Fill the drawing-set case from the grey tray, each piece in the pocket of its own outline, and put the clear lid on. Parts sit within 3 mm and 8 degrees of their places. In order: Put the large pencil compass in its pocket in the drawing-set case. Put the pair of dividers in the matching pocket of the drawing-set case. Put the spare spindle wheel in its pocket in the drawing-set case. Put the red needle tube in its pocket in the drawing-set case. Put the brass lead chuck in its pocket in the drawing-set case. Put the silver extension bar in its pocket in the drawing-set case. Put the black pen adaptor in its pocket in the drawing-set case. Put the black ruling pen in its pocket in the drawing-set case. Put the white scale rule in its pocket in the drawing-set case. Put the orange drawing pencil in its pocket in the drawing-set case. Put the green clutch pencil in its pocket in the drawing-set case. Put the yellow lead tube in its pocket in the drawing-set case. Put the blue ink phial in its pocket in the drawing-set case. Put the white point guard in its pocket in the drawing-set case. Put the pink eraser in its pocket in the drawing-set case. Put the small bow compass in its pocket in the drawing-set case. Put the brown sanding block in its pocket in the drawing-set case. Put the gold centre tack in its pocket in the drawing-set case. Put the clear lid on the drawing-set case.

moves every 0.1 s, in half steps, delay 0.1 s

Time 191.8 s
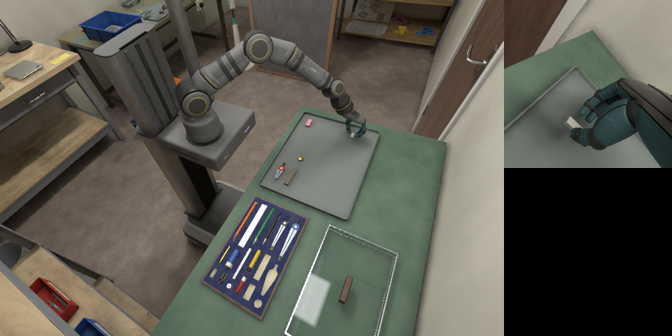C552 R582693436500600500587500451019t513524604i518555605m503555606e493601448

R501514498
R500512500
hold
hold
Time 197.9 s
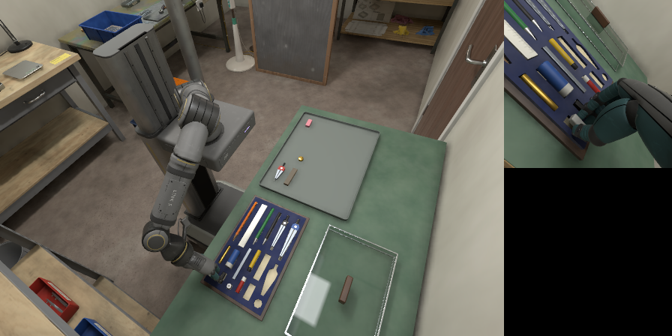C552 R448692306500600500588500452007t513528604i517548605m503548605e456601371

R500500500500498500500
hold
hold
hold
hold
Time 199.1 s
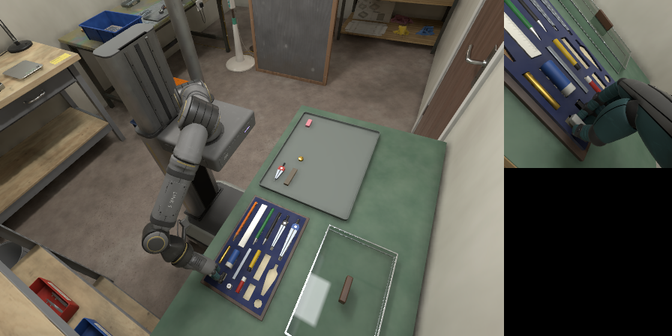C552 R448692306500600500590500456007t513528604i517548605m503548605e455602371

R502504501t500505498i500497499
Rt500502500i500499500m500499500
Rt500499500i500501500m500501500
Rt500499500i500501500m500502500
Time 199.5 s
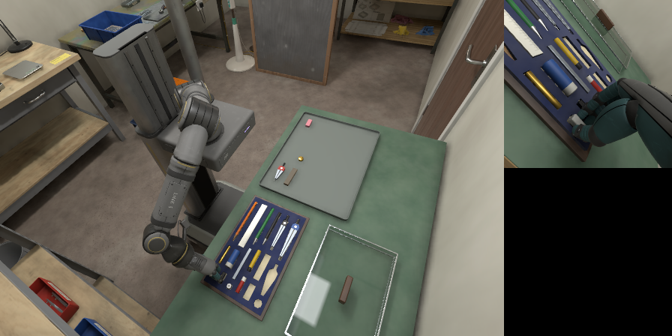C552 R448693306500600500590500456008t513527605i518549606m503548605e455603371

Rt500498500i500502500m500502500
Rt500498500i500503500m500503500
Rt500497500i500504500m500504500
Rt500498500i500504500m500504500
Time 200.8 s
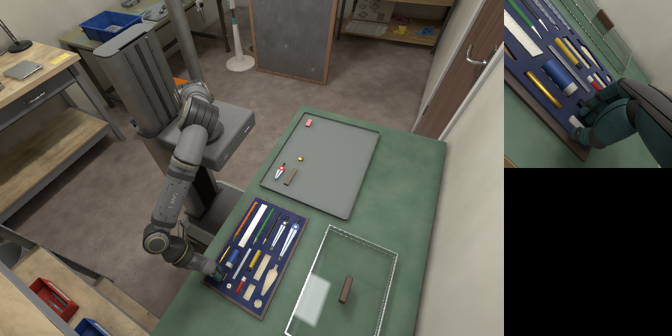C552 R448693306500600500590500456018t512524604i518555605m503554605e455603371

hold
hold
R500490500
R504480501
R512466508
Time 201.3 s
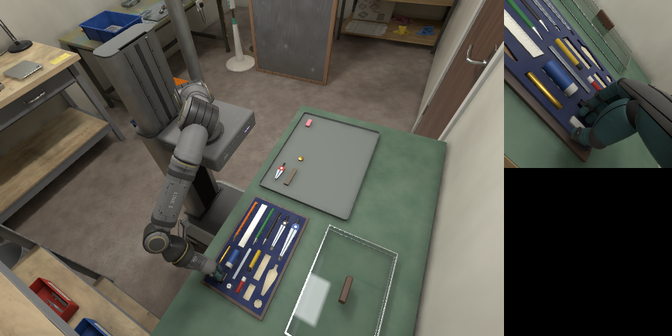C552 R448693306500600500590500456018t512524604i518555605m503554605e455602371

R526460522t500498500i500502500m500503500
R550464544t500496500i500504500m500504500
R574474565
R594488581
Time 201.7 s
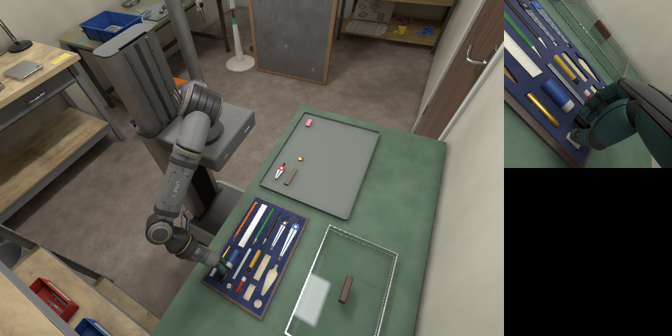C552 R453687311500600500590500456023t512522604i518557605m503557605e458597375

R604494590500500500500
R606498595e543448575
R605498597
R603500599
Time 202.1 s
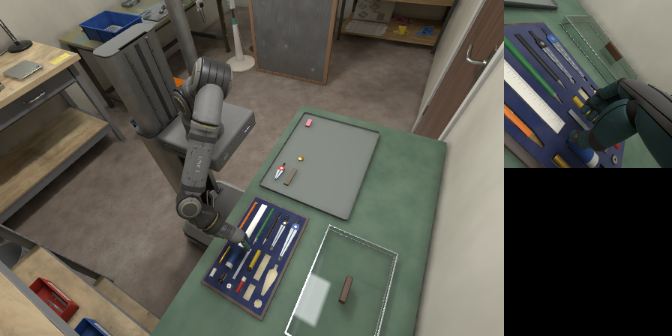C552 R470686326500600499590500456026t512520604i518559605m503558605e465586386

R600500600
R598500601
R595500602
R591500603
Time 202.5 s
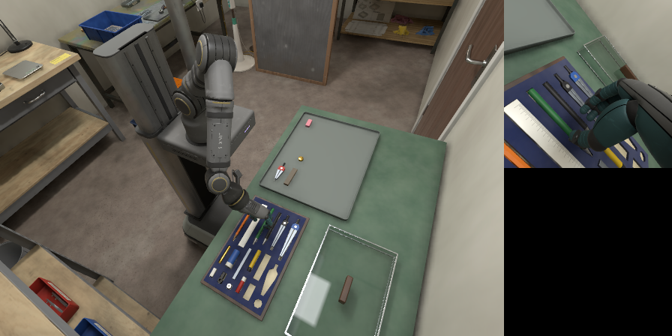C552 R487686343500600500590500456026t512520604i518559605m503558605e469579399

R587500606
R584500609500500500500e497476567
R582500610e500480566
R578500613e500484566
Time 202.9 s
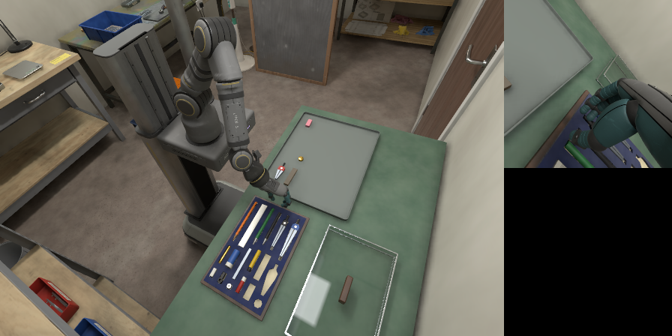C552 R502686361500600499590500455026t512520604i518559605m503558605e468574410

R573498616e499486563
R568500618e500490566
R565500621e502496571
R560500622e504500578
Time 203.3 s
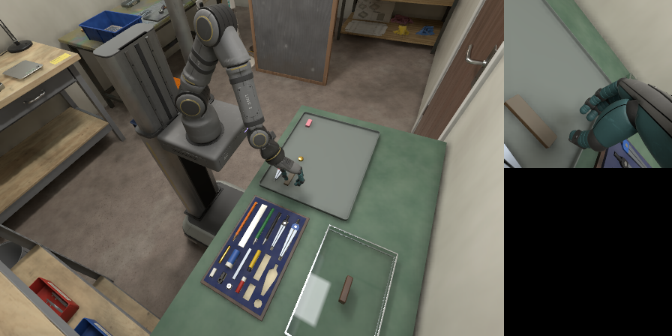C552 R515686381500600499589500455026t512520604i518559605m503558605e468571422

R558500623500502500500
R553500625
R551500629
R548498632
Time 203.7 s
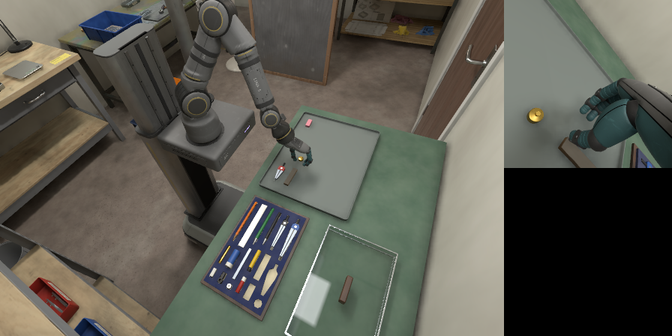C552 R525686402499600499589500455026t512520604i518559605m503558605e469572436

R546498633
R543500634
R539500635
R536500636
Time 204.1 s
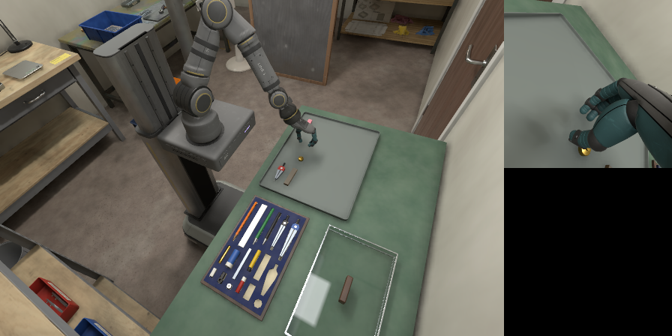C552 R532686425500600499589500454026t512520604i518559605m503558605e466575453

R534500636
R533508633
R530518623
R522530597
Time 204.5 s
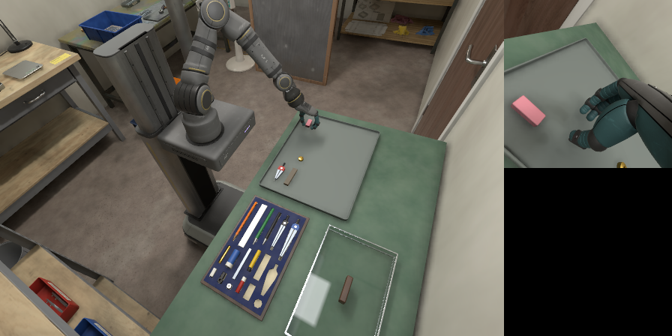C552 R538686448500600499589500455026t512520604i518559605m503558605e460583469

R515534565
R507526532
R504514512502500501500
hold
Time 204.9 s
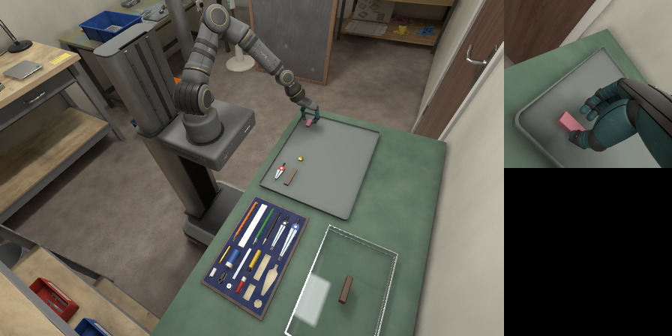C552 R541691460500600499589500455026t512520604i518559605m503558605e459592478

hold
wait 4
R499498496
hold
hold
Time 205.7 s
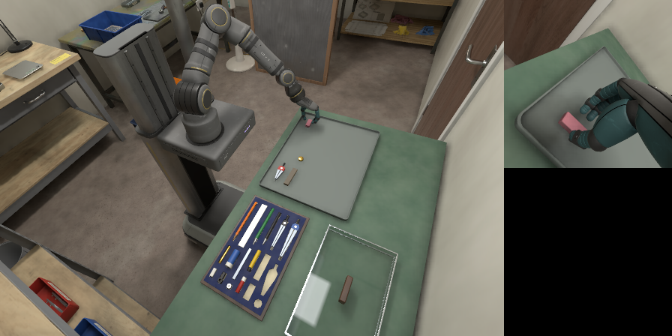C552 R541692460499600500589500454026t512520604i518559605m503558605e459592478

hold
hold
R501504496501500498500
R501508496
R499514496
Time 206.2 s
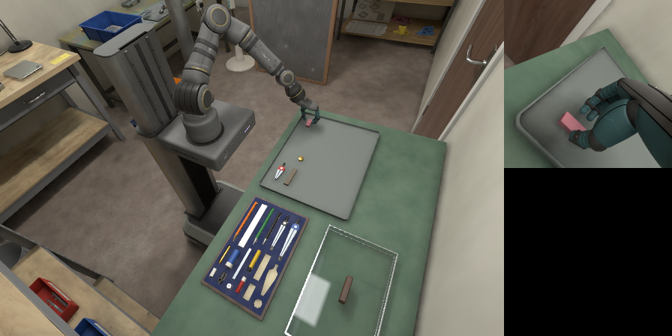C552 R541692459500600500589500454026t512520604i518559605m503558605e459592478

R499516496
R499516497
R501512498
hold
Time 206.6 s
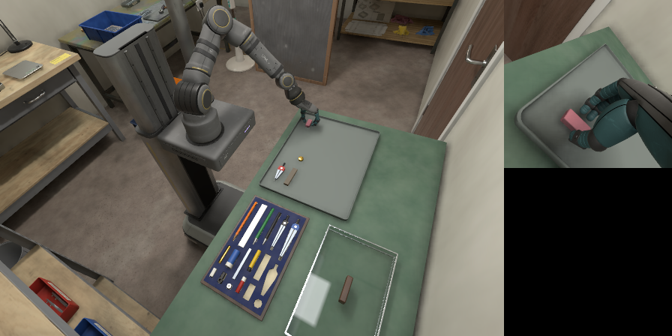C552 R541694459500600500589500454026t512520604i518559605m503558605e461593478

R501502498
hold
Rt500503500i500497500m500497500
Rt500506500i500494500m500495500
R501500498m500495500
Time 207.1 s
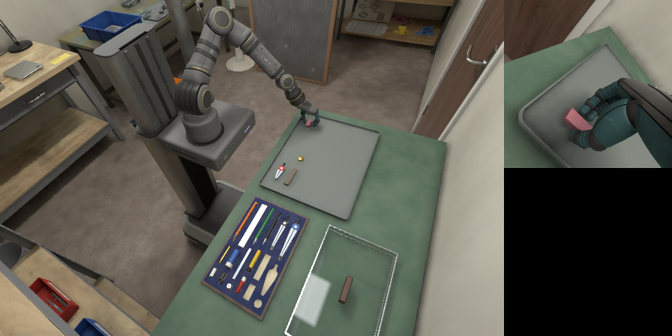C552 R541695459500600500589500454023t512521605i518557606m503557605e461594478

Rt500505500i500494500m500495500
Rt500502500i500494500m500495500
Ri500498499m500499499
Rt501507498i500496498m501499499
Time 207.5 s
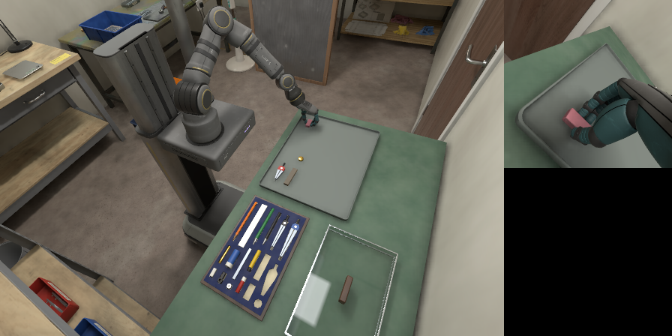C552 R541695459500600500589500454015t512524605i518552606m503552606e461594478

Rt501509497
Rt501509498i500495499m500497500
Rm500497499
hold
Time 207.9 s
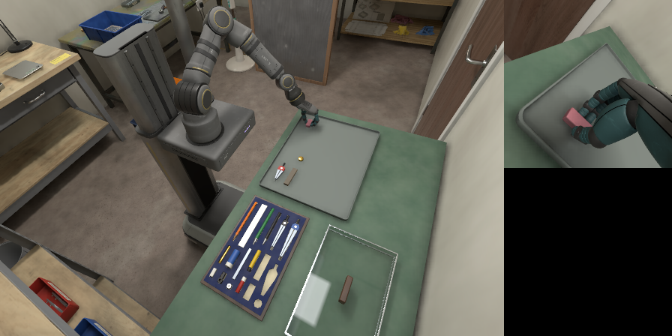C552 R541695459500600500589500454014t513526604i518552606m503553606e461594478

hold
R499492497
R499482496
R497470486
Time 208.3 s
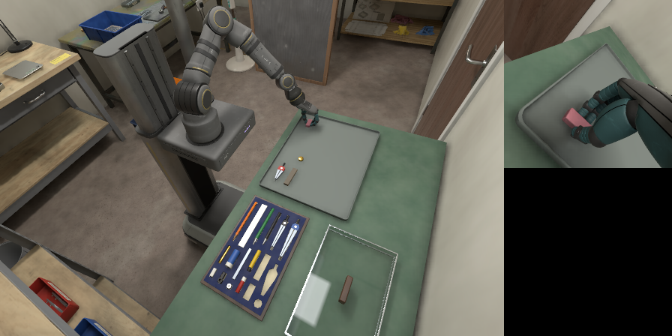C552 R541695459500600500589500454014t513525605i518552606m504552605e461594478

R493460468
R482454436
R474454406500502500500
R468466382
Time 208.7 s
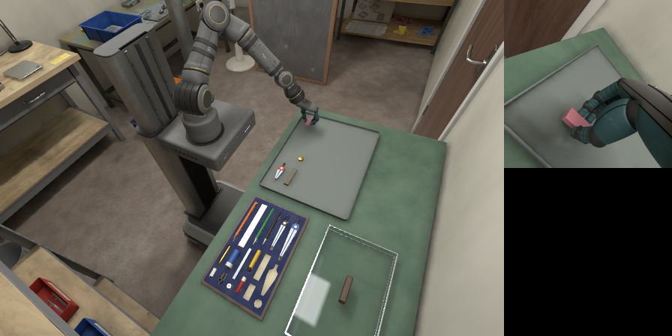C552 R539688453500600500589500455014t513525605i518552606m504552605e459588475

R465482373
R463492368
R461498365499502502500
R461498365
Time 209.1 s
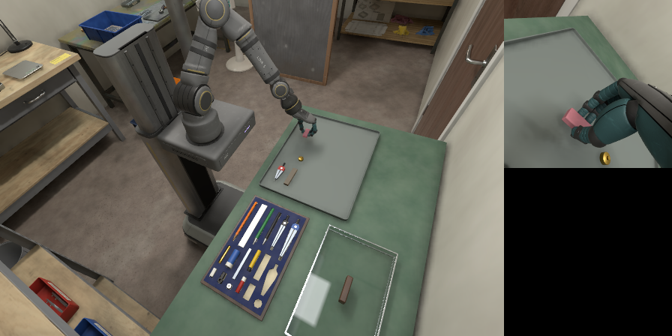C552 R533685432500600500589500454014t513526605i518552606m504552605e462578462

R459500364e525470401
R459500366500502500500e519476399
R456500367e514482401
R456498367e510486402
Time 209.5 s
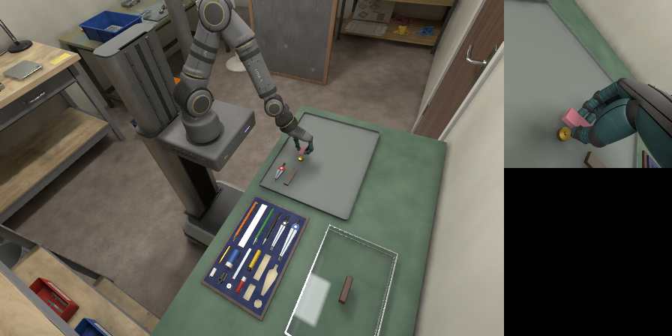C552 R527685409500600500588500453014t513526605i518552606m504552605e467573445

R456498369500502500500e504492406
R454500369e501496409
R454500369500504500500e499502415
R450498367e497506418
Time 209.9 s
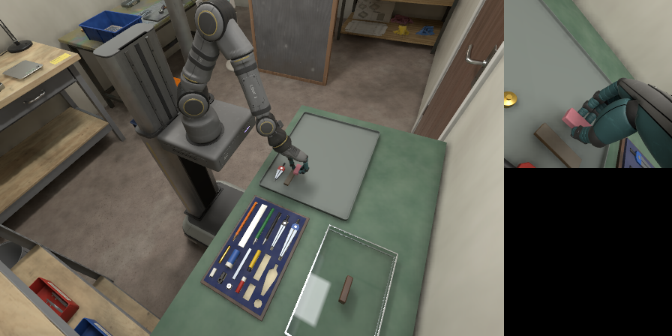C552 R519685387500600500588500452014t513526605i518552606m504552605e468571428

R449500369e499510425
R447498370e500514428
R446500372500502500500e503520431
R444500372e505524434
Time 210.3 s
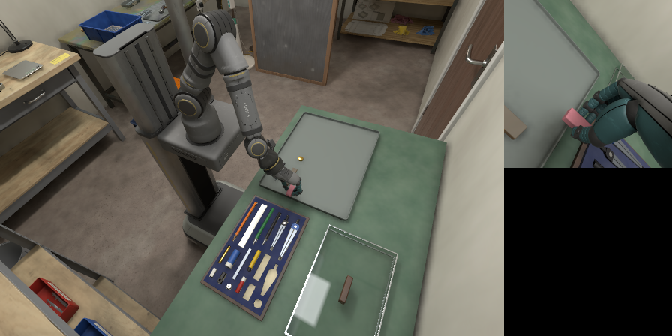C552 R511685365500600500587500451014t513526605i518552606m504552605e468572415

R443500373e507530434
R443500373500502500500e508534435
R441498375
R441500375
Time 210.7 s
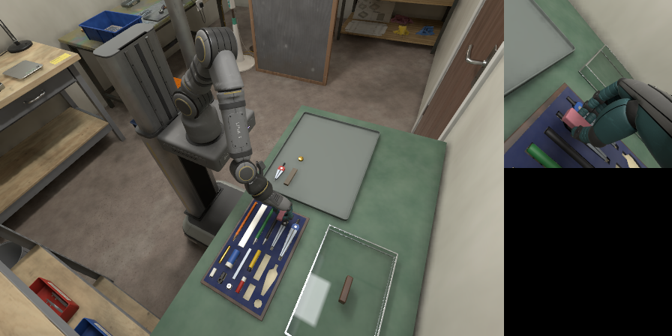C552 R501685343500600500587500450014t513526605i518552606m504552605e469577404

R438498376
R438500376500502500500
R438500378
R438500378
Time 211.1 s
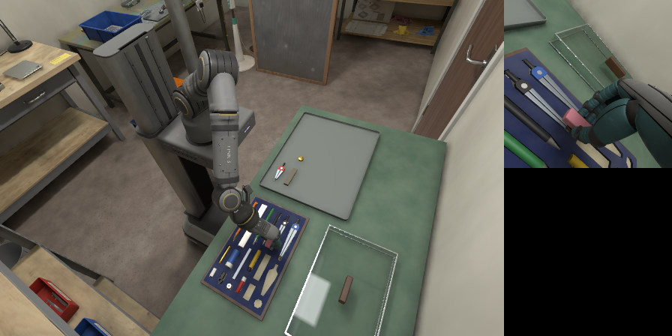C552 R491685322500600501587500450014t513526605i518552606m504552605e469584392

R438500378497502501500
R438510382t502508498
R442520390
R456532416498502499500
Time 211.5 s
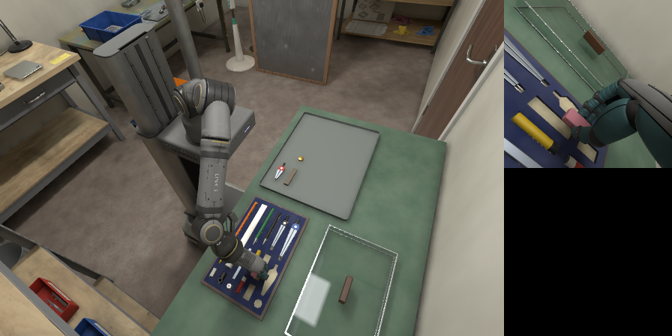C552 R480686302499600501586501449014t513525605i518552606m504552605e466596379

R470534442
R486526469
hold
hold
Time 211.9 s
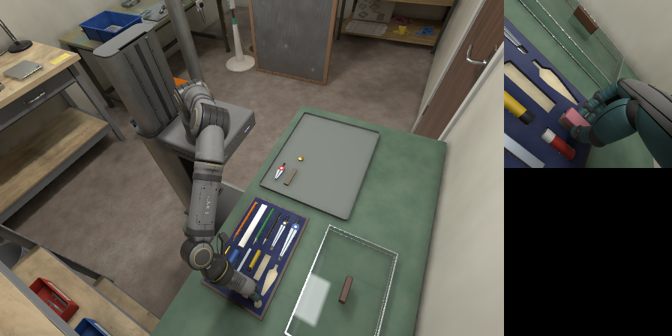C552 R475691292500600501586500449014t513525605i518552606m504552605e461607371

hold
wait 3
R501500503
hold
hold
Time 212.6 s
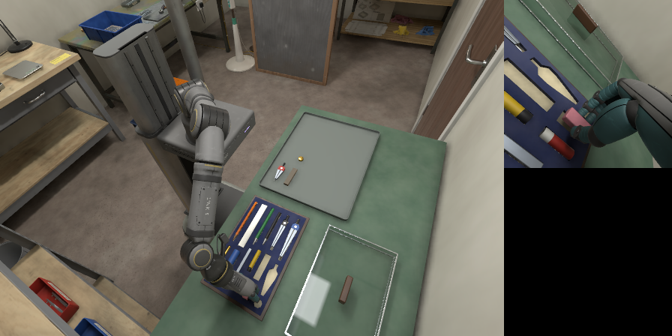C552 R475691292500600500586500449014t513525605i518552606m504552605e461608371

hold
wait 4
R500502500500494500500
R500504500500490500500
R500506500
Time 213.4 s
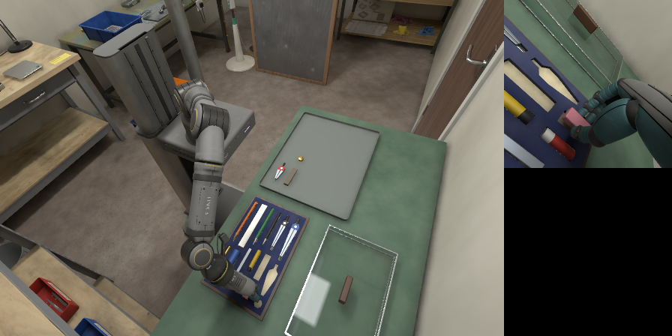C552 R475691292500600500586500449014t513525605i518552606m504552605e461608371

R502506501
R502506501
R502506501t500506499i499496499m500498500
R500504500t500502500i500499500m500499500
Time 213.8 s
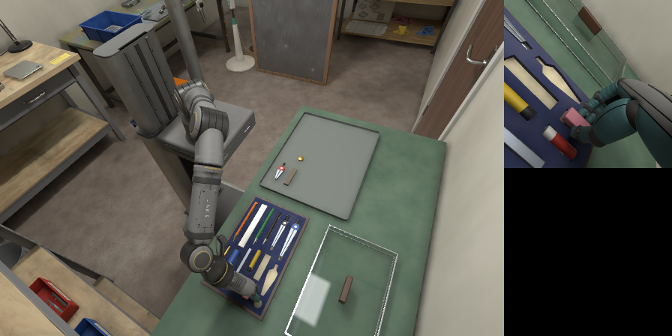C552 R475692292500600500588500452014t513525605i518552606m504552605e460609370

Rt500499500i500501500m500501500
Rt500499500i500501500
Rt500498500i500502500m500502500
Rt500498500i500503500m500503500
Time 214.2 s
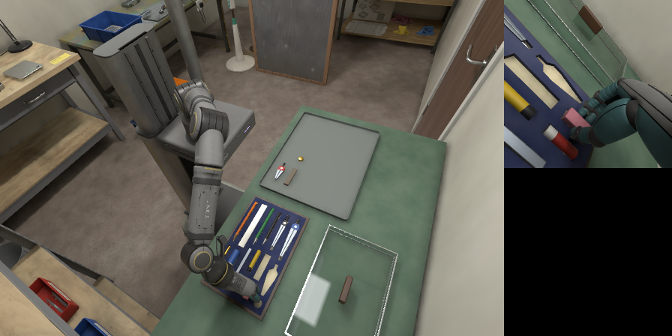C552 R475693292500600500588500452017t513524605i518553606m503553606e460609370

Rt500496500i500506500m500505500
Ri500504499
Rt500498499
hold
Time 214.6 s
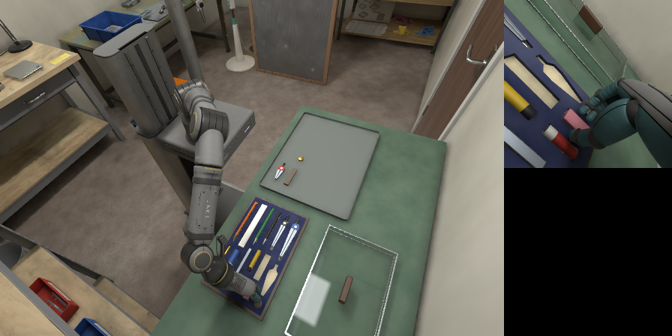C552 R475693292500600500588500452025t513520605i518558606m503558606e460609370

hold
hold
Ri500499500
Rt500501500
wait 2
R500490500
R500480500
R500470500
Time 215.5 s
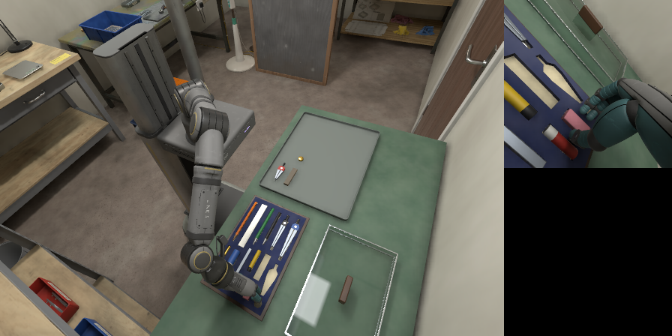C552 R475693292500600500588500452025t513521604i518558605m503559606e460609370

R502466501
R502468501
R500474500
R500484500
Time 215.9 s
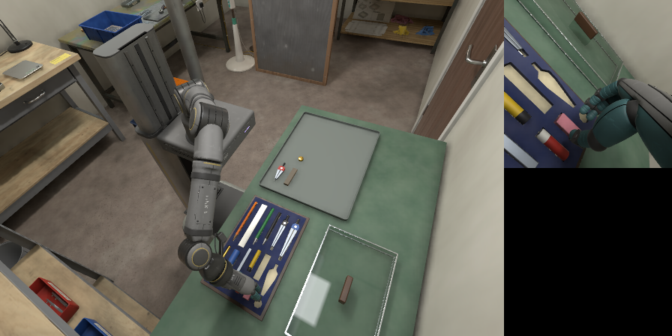C552 R475688292500600500588500452025t513521604i518558605m503559606e460606371

R500492500
hold
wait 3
R501500503 B500499500
R502500505 B500498500
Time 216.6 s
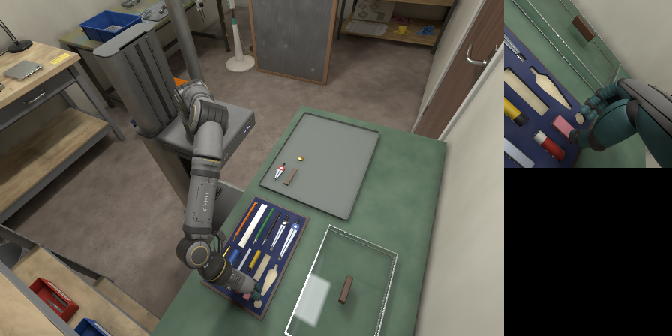C552 R475686292500600500588500452025t513521604i518558605m503559606e461605372

R504500506 B500496500
R506498506 B500496500
R507498509 B500495500
R509498512 B500494500
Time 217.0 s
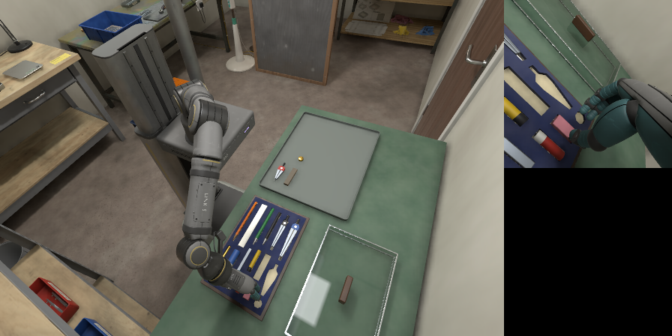C552 R475686292500600500588500452025t513521604i518558605m503559606e460605371

R510498514 B500493500
R508500513 B500492500
R509500516 B500492500
R512500519 B500491500
